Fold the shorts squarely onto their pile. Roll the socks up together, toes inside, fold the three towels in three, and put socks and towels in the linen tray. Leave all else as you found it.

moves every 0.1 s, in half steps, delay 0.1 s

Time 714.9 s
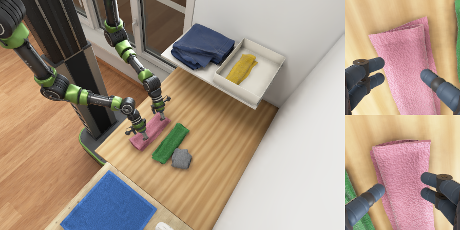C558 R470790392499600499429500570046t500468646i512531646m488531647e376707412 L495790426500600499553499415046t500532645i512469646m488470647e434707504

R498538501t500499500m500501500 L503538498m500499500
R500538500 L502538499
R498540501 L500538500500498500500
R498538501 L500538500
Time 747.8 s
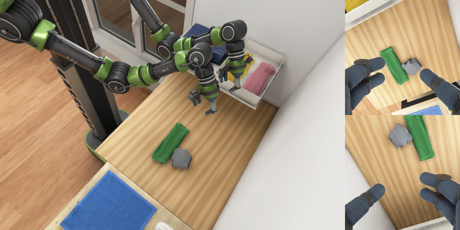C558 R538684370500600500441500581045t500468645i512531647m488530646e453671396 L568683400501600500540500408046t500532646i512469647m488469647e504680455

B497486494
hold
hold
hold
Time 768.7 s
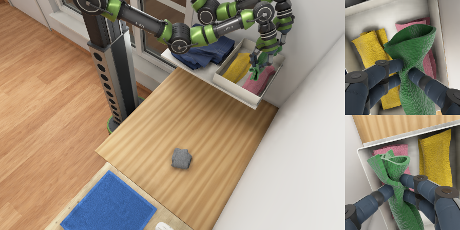C558 R609679433500600499428501569006t500482645i512505647m488505646e516659446 L633678467500600500555500416006t500516646i512493647m488493647e557669512

hold
L496498499
hold
hold
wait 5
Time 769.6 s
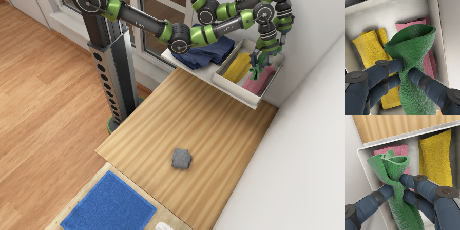C558 R609679432500600499428501569006t500482645i512505647m488505646e516659446 L633678467500600500555500416006t500516646i512493647m488493647e557669512

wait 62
R499500498 L501500497
R505504496 L507502496
R513508495 L514508491
R519514493 L519512489
R523516492 L521518488
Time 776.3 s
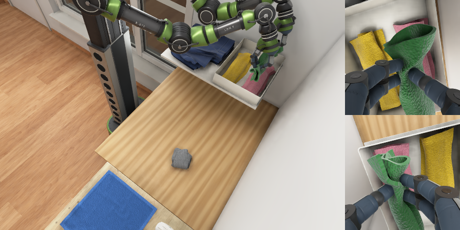C558 R611680432500600499428501569006t500482645i512505647m488505646e517657446 L636680466500600500555500416006t500516646i512493647m488493647e558668512

R521520493 L521520488
R518522492499502498500 L519524489499502498500
R516526492 L517524488
R512528492 L511528490
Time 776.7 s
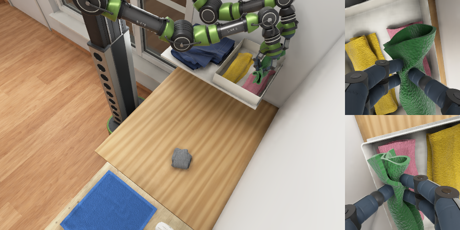C558 R616685431500600499428501570006t500482645i512505647m488505646e519654446 L640684464500600500554500416006t500516646i512493647m488493647e559666511

R508528493 L509530490
R506530492 L506532492
R504532492 L504532492
R502534493 L502532495
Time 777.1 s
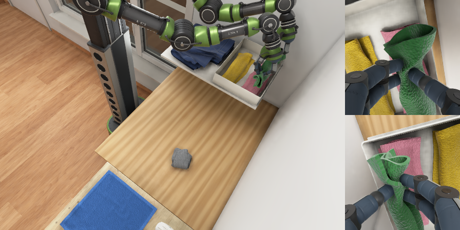C558 R617690430500600499428501570006t500482645i512505647m488505646e519653445 L642689463501600500554500416006t500516646i512493647m488493647e559666511

R500534494 L502534495
R501534496 L501534496
R499534496 L499534496
R497534499 L496534499
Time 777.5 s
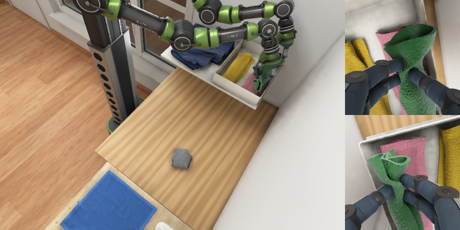C558 R618697429500600499428501570006t500482645i512505647m488505646e519654445 L643696462501600500554500416006t500516646i512493647m488493647e558667511

R494534500 L494534500
R492534501 L492534503
R489534504 L491534503
R485532505 L486530507
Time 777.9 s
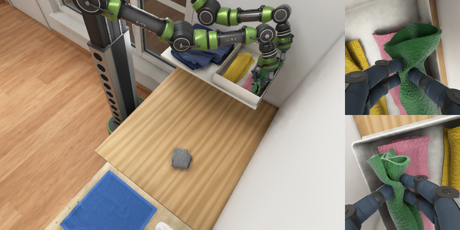C558 R618702429501600499428501570006t500482645i512505647m488505646e518656445 L643702462501600500554500416006t500516646i512493647m488493647e556670512

R480528509 L482528510
R477524512 L477524514
R472522516 L474520517
R470518519 L472520518
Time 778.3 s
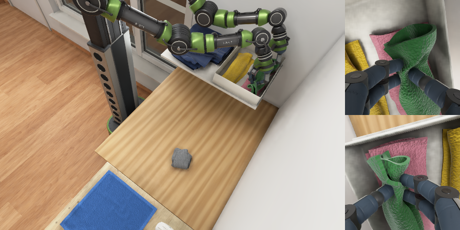C558 R615707431501600499428501570006t500482645i512505647m488505646e515661446 L640706464501600500554500416006t500516646i512493647m488493647e553674514

R470518519 L472516518
R475514515 L475514515
R481512511 L481512511
L487506506
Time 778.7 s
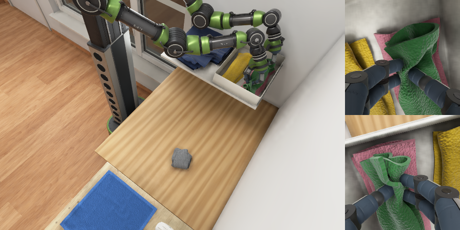C558 R611710434501600499428501570006t500482645i512505647m488505646e512666447 L636709467501600500554499416006t500516646i512493647m488493647e550679516

hold
R496500499
hold
hold
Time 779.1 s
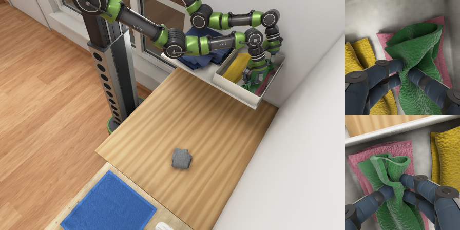C558 R611710434501600499428501570006t500482645i512505647m488505646e511667447 L636710467501600500554500416006t500516646i512493647m488493647e549679516

L496498499
R492498501 L492500503
R485500505 L488502508
R483502506 L486502509
R485500505
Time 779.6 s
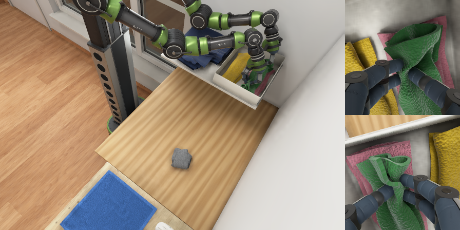C558 R610711435501600499428501570006t500482645i512505647m488505646e510668448 L635710468501600500554500416006t500516646i512493647m488493647e548680517

L492498503
hold
hold
hold
R496498499t500507498i500495497m500496498 L496498501t500491497i500505498m500507497
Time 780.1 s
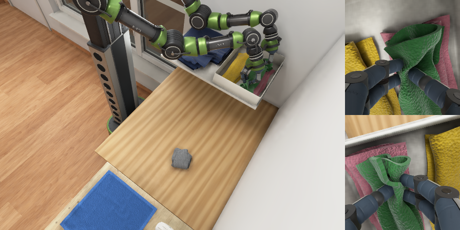C558 R609711435501600499428501570006t500482645i512505647m488505646e510669448 L634711469501600500554500416006t500516646i512493647m488493647e548681517

R494498500t500500499i500506500m500507500 L492498503t500500499i500494500m500495499
R492498503t500491500i500519500m500519500 Lt500511500i500482500m500483500
R491498503t500488501i500523500m500522500 L491498503t500514500i500479500m500479499
R491498503t500488501i500521500m500520500 L491498503t500515500i500481500m500480499
R491498503t500494501i500511500m500511500 L491498503t500507500i500490500m500489500
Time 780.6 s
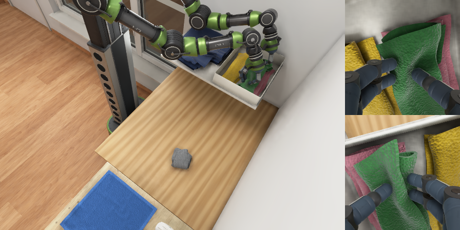C558 R608711436501600499428501570032t500473645i512522647m488522646e509670448 L633711469501600500554499416032t500526646i512477647m488477647e547682518

Rm500504500 L492496503m500496500
R492498503
R492496501 L494494500m500501500
L494494500
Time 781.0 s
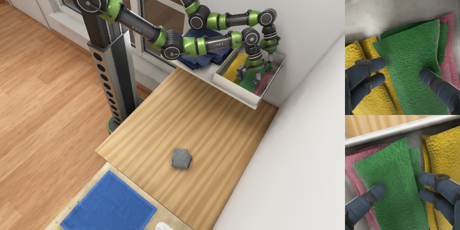C558 R608711436501600499428501570043t500469646i512529647m488530646e509671448 L633710470501600500554500416044t500531645i512470647m488470647e547682518

R494494500 L494492500
R496492499 L496492499
R496488501 L496488499
R498484501 L497484499
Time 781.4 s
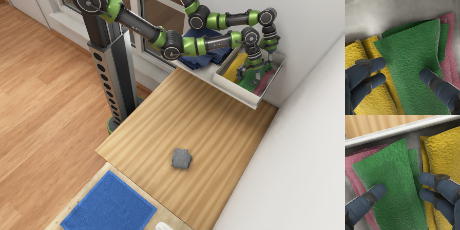C558 R607710436501600499428501570043t500469646i512529647m488529646e509671448 L632710470501600500554500416043t500531645i512470647m488471647e547682518

R496476499 L497476499
R496468499 L496468499
R496462499 L496462499
R496460499 L496458499
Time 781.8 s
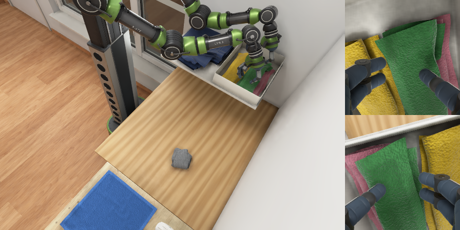C558 R607706436501600499428501570043t500469646i512529647m488529646e509670448 L632706470501600500554500416043t500531645i512470647m488471647e548681517

R496458499 L496458499
R496462499 L496462499
R497472499 L496472499
hold
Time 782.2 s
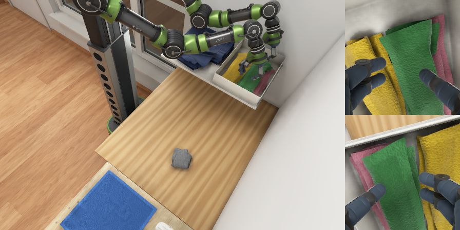C558 R607700436501600499428501570043t500469646i512529647m488529646e510668448 L632699470501600500554499416043t500531645i512470647m488471647e550679517

R496494499
hold
hold
R493486498 L496484499
R487470498 L493470498
